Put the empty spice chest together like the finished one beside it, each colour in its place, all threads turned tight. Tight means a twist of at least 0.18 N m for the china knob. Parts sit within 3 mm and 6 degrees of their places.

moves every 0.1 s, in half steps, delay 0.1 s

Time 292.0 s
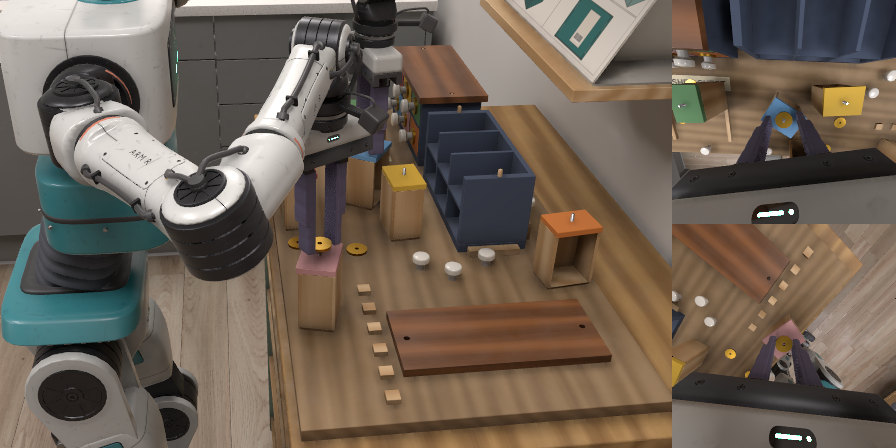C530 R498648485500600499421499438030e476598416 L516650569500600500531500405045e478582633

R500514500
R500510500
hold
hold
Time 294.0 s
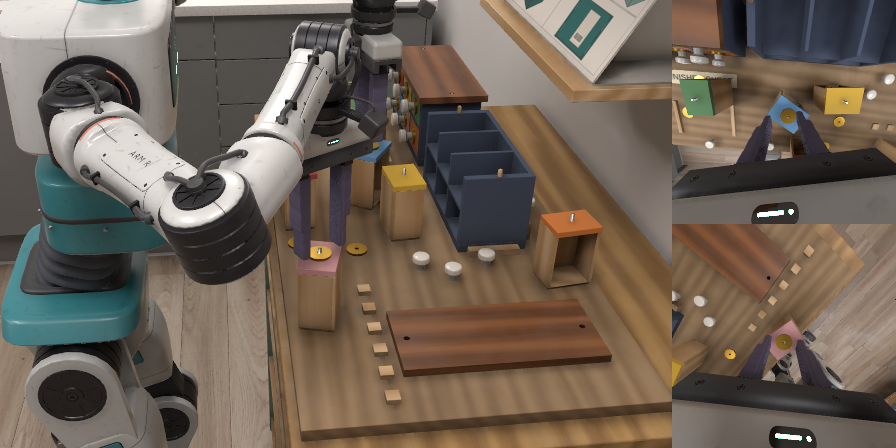C530 R498647486500600500421500439046e476597417 L515642574500600500540500408045e473578639

R490492545500508500500e534484529 L468450613500448500500e428480579
R487498565500512500500 L461466630500442502500e415492585
R484506583500514500500 L458484635500440502500e410508582
R482518594500518500500 L461510632502440502500
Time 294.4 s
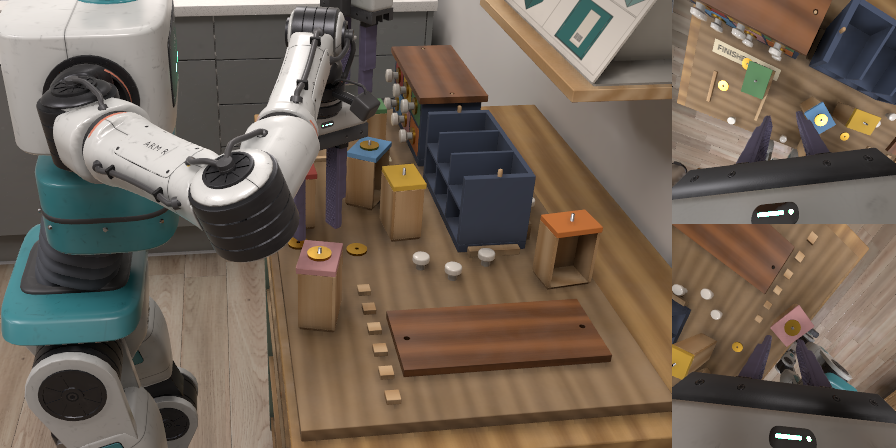C530 R495645498500600500417500444046e487594427 L507633599500600499573499432045e455577657

R480532598500520500500 L464534622502438500500
R481550592500520500500 L469568605502438500500
R484564587502520500500 L473596587502440502500
R486574573502518500500 L478614572502442502500
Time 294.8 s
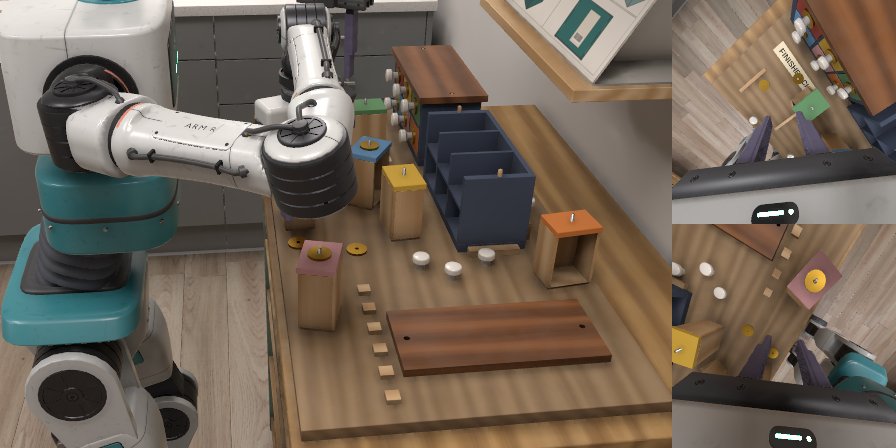C530 R491654518500600499410500457046e500597447 L500643624500600500596500473045e438587669

R488574559502516500500 L482618558502446500500e454542522
R492564543502512498500 L486602544500458500500e470530512
R494548529502508498500 L492578531500470500500
R498530516502506500500 L495548518500484498500
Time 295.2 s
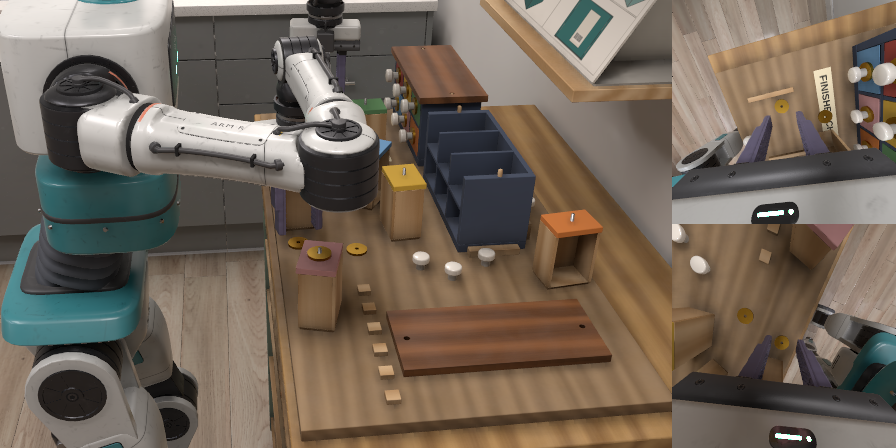C530 R488669530500600500406500467046e504604458 L496667636499600500600501509045e430595673

R499514506 L499522506500494498500
R500504502 L500506500
hold
L500500500
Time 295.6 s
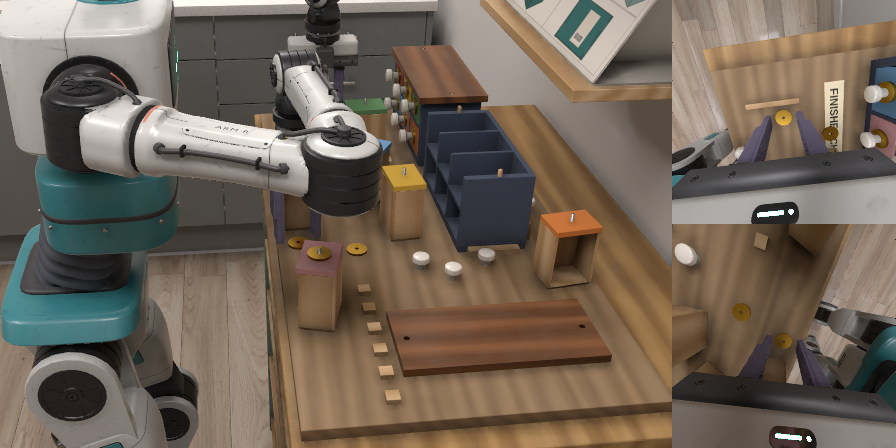C530 R488672532500600500405500469046e504605458 L496672638500600500599500514045e430596673

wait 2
R500504498 L500502500
R502506498 L498506500
R502510500e500496500 L498512500
R500512500 L498514500
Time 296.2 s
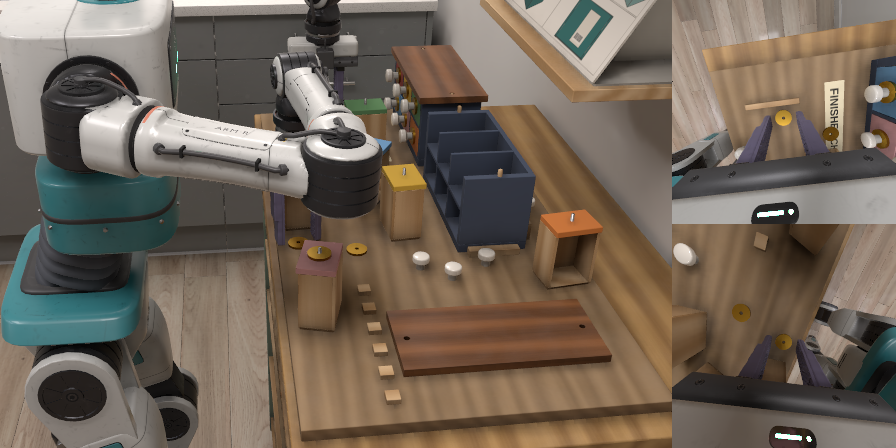C530 R488673532500600500405500469046e504605458 L495673638500600500599500514045e430596673

R500512500 L500512500
R500508500 L500508500
R500504500
hold
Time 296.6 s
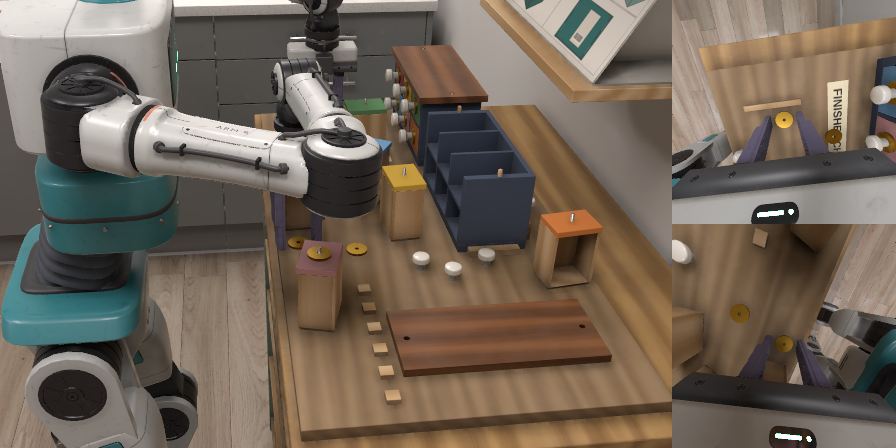C530 R489675532500600500405500469046e504606458 L495675638500600500599500514045e430596673

hold
R500500500500500500460 L500500500502500500460
R500500500500500500460 L500500500502500500460
R500500500500500500460 L500500500500500500460
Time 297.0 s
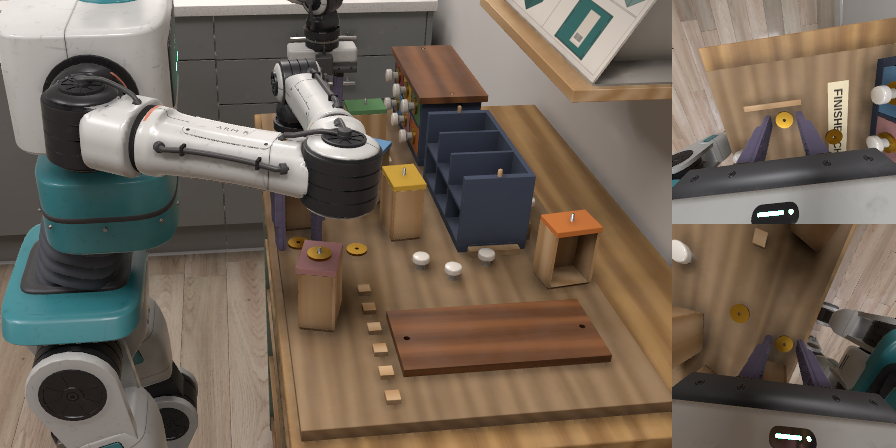C530 R489675532500600500405500469040e504606458 L495675638500600501599500514037e430596673

R500500500500500500460 L502500500498500500463
hold
L500500500
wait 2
R502496500 L500494498
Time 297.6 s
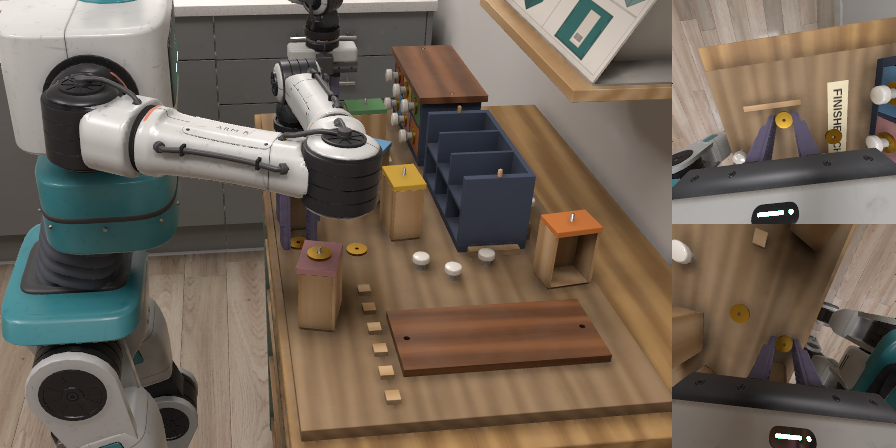C530 R489675532500600500405500469030e504606458 L495675638500600500599500514030e430596673

R506488501500498500500 L503484496502496500500
R516470504500492500500 L510458487502486500500
R531452508500488500500 L520432477500472500500
R550434515500480500500 L531408464498456500500
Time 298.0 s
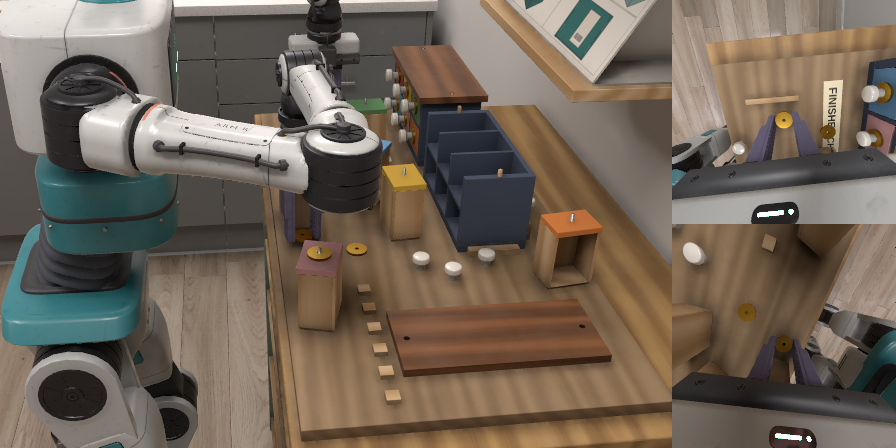C530 R492669533500600500407500464030e504602458 L498666635500600501597500525030e432594672

R566422521500474500500 L539396455500446500500e550454477
R576418523500470500500 L534410458500452500500e546450474
R581420524500468498500 L529434466500462500500e538464477
R579430525500470498500 L529458468500468500500
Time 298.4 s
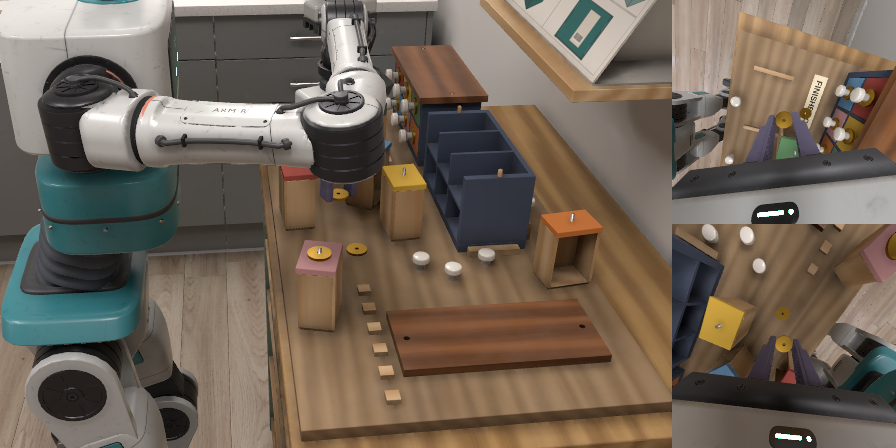C530 R508651538499600500417500444030e505594463 L505647626500600500582500558030e442585667

R574442523500472498500 L532476462500470500500
R566462519500476498500 L539486453500468500500
R558480516500480498500 L542490449500468500500
R549496513500484498500 L532498462500476498500
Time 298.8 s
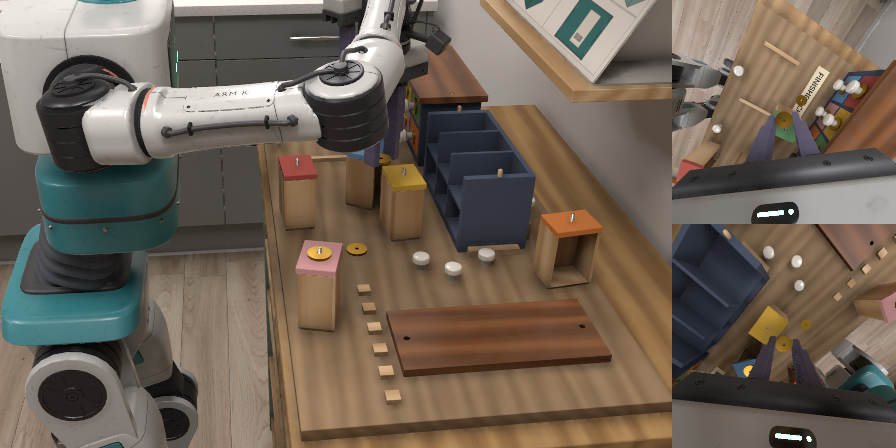C530 R523642542499600500429499430030e505590471 L513643616499600501565500576030e453581660

R539506512500488498500 L520506477498484498500
R525510510500492498500 L507506491
R514508504 L502504498
hold
